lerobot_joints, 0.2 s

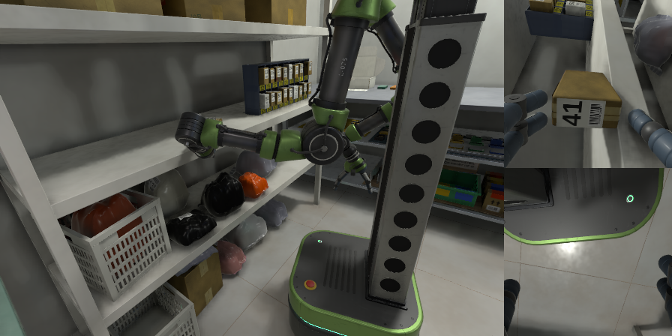R joints -5 -45 100 3 -95 4, 32 -219 525, 0 0 -100, 100 0 0, 126, tips 0 -75 146, 12 74 147, -12 74 147. L joints 15 2 101 47 -97 -79, 527 115 851, 30 -95 -6, -2 5 -100, 76, tips 0 47 145, 12 -46 146, -12 -46 146. Torso joints 527. Base. Camera 57 877 1114, 36 -84 -41, -93 -37 -6
{"right_j1.pos": -4.7, "right_j2.pos": -44.6, "right_j3.pos": 99.6, "right_j4.pos": 3.1, "right_j5.pos": -94.9, "right_j6.pos": 4.0, "right_grip.pos": 100, "right_thumb_x.pos": 0.0, "right_thumb_y.pos": -74.9, "right_thumb_z.pos": 145.6, "right_index_x.pos": 11.5, "right_index_y.pos": 73.6, "right_index_z.pos": 146.7, "right_middle_x.pos": -11.5, "right_middle_y.pos": 73.6, "right_middle_z.pos": 146.7, "left_j1.pos": 15.2, "left_j2.pos": 2.2, "left_j3.pos": 100.6, "left_j4.pos": 47.2, "left_j5.pos": -97.2, "left_j6.pos": -79.1, "left_grip.pos": 60, "left_thumb_x.pos": 0.0, "left_thumb_y.pos": 47.0, "left_thumb_z.pos": 145.1, "left_index_x.pos": 11.5, "left_index_y.pos": -45.8, "left_index_z.pos": 146.4, "left_middle_x.pos": -11.5, "left_middle_y.pos": -45.9, "left_middle_z.pos": 146.4, "t1.pos": 526.8, "forward.pos": 0.0, "left.pos": 0.0, "turn_left.pos": 0.0}

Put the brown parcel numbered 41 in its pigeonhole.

{"right_j1.pos": -4.8, "right_j2.pos": -44.6, "right_j3.pos": 99.6, "right_j4.pos": 3.1, "right_j5.pos": -94.9, "right_j6.pos": 4.0, "right_grip.pos": 100, "right_thumb_x.pos": 0.0, "right_thumb_y.pos": -74.8, "right_thumb_z.pos": 145.6, "right_index_x.pos": 11.5, "right_index_y.pos": 73.6, "right_index_z.pos": 146.8, "right_middle_x.pos": -11.5, "right_middle_y.pos": 73.6, "right_middle_z.pos": 146.8, "left_j1.pos": 13.9, "left_j2.pos": 2.3, "left_j3.pos": 100.6, "left_j4.pos": 47.0, "left_j5.pos": -96.3, "left_j6.pos": -78.1, "left_grip.pos": 60, "left_thumb_x.pos": 0.0, "left_thumb_y.pos": 46.6, "left_thumb_z.pos": 144.8, "left_index_x.pos": 11.5, "left_index_y.pos": -45.7, "left_index_z.pos": 146.3, "left_middle_x.pos": -11.5, "left_middle_y.pos": -46.2, "left_middle_z.pos": 146.4, "t1.pos": 526.8, "forward.pos": -0.1, "left.pos": -0.2, "turn_left.pos": 0.0}
